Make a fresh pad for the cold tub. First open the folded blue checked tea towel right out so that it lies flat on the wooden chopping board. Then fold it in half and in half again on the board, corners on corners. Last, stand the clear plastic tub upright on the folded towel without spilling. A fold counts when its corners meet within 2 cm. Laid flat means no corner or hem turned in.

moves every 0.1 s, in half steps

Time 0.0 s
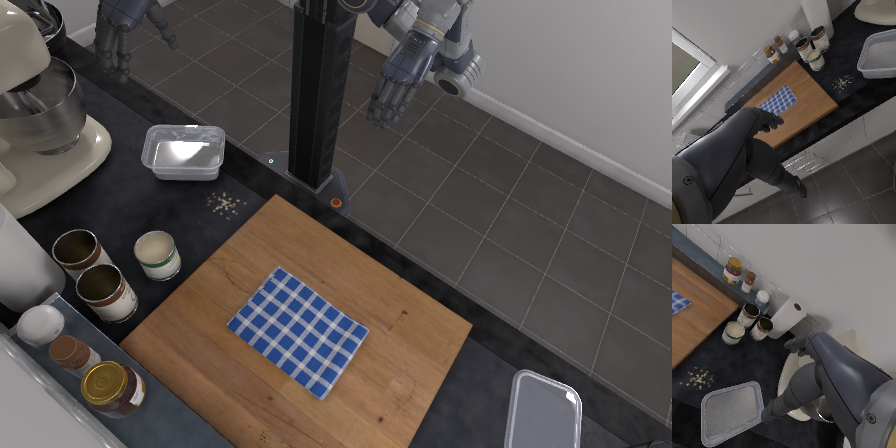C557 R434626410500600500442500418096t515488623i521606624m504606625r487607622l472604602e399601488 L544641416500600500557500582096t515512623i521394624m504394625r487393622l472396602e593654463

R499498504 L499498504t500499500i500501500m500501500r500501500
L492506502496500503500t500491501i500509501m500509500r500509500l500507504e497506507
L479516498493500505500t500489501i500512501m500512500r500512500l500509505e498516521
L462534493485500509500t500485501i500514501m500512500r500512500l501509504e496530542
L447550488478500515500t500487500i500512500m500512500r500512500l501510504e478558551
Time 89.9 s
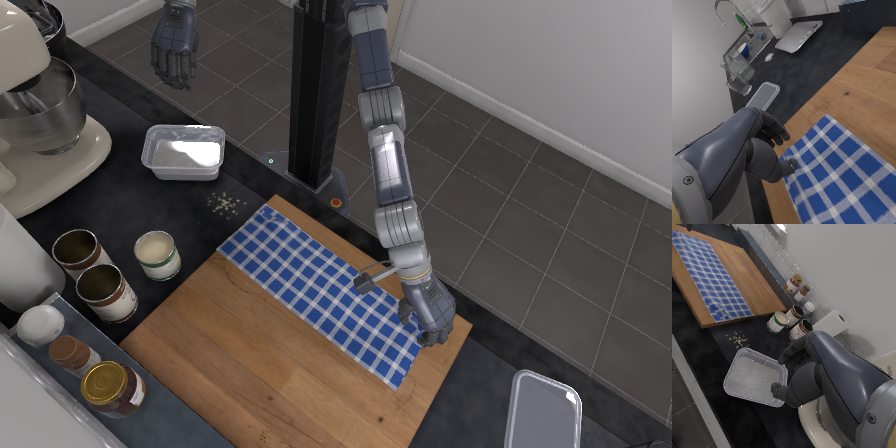C557 R442657436499600490490490401030t515524624i521569625m504569625r488570622l472572609e378624509 L561690317503600497435504576030t515476624i521431625m504431626r488430622l472428609e543649417

R541524451502506500500 L511496512498536500500
R554532436502508500500e556504425 L510496510498538500500
R563538426502510500500e566500421 L510498510500538500500
R562538424502512500500 L510496510500538500500
R562538422502512500500 L509498513498538500500
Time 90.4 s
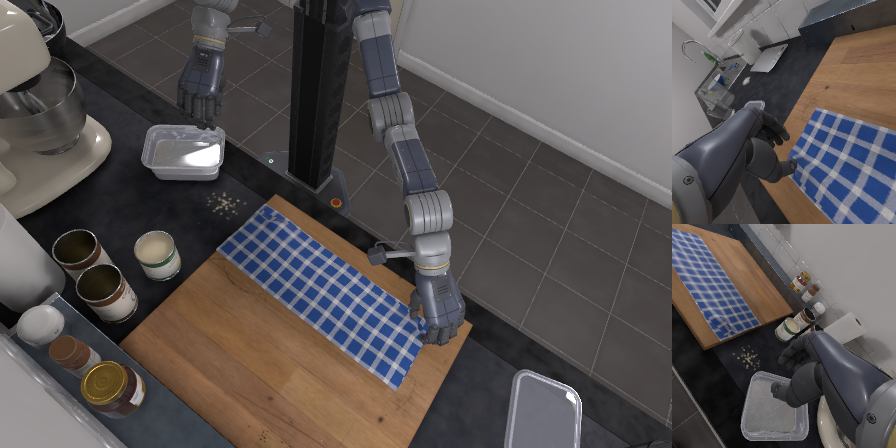C557 R457666417499600494481494402030t515524624i521569625m504569625r488570622l472572609e394625490 L564690319501600496465504594030t515476624i521431625m504431626r488430622l472428609e549656423

R562538422502510500500 L509494513498538500500
R562540424502510500500e593510443 L511496512500538500500
R564538422502510500500e598506450 L508494511500538500500
R562540422502510498500e603510457 L509496513498536500500
R559548427502512498500e609516466 L511496512498536500500
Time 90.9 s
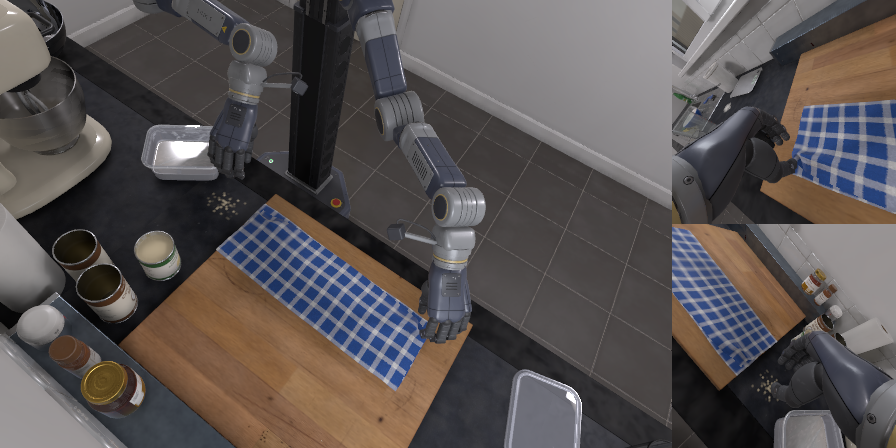C557 R474678395499600498472498404030t515524624i521569625m504569625r488570622l472572609e419628475 L566689322499600495499505600030t515476624i521431625m504431626r488430622l472428609e554657425

R550554435504510499500e611516476 L511496512500538500500
R543554442505508497500 L508494511500538500500
R532546455504506497500 L508496511500536500500
R521532471502504498500 L506496511500532500500
R510516488 L504496509498520498500
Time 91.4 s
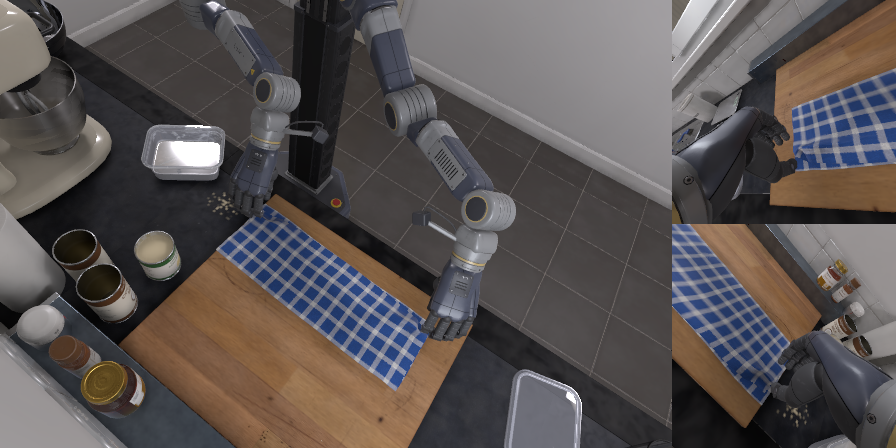C557 R484690383501600502466502406030t515524624i521569625m504569625r488570622l472572609e446632472 L569689323498600495529505596030t515476624i521431625m504431626r488430622l472428609e558650423

hold
L497498507500502500500
hold
R498498502
hold
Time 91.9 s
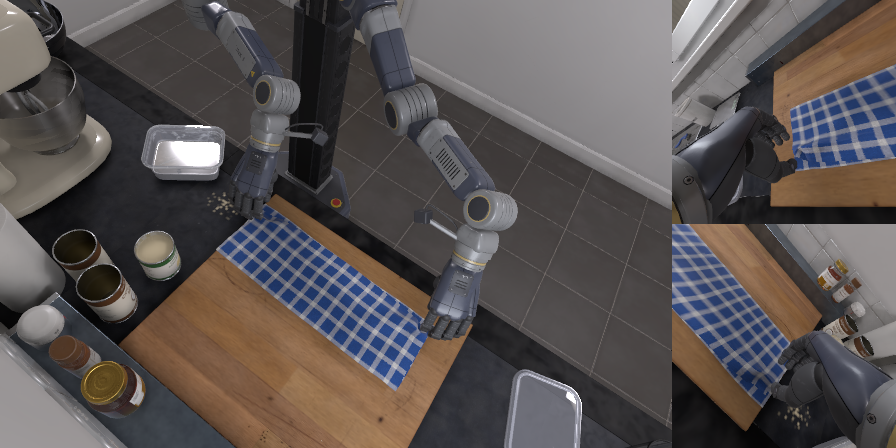C557 R484690382501600502466502406030t515524624i521569625m504569625r488570622l472572609e447632472 L569689323498600495533506594030t515476624i521431625m504431626r488430622l472428609e558650423

hold
hold
L499496504
hold
R499496506
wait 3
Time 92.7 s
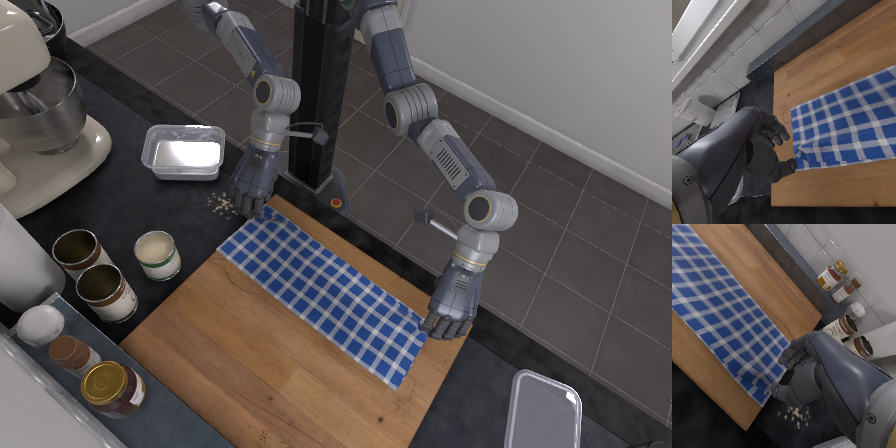C557 R484690382501600502466502406030t515524624i521569625m504569625r488570622l472572609e447632472 L569689323498600495533506594030t515476624i521431625m504431626r488430622l472428609e558650423

R498512502500494500500 L498504498496498499500
R498528498500486500500 L495512495494498499500
R497538496500480500500 L493516493492498500500
R499538496500478500500 L495514493492498500500
R500532500500486500500 L495512493492498500500
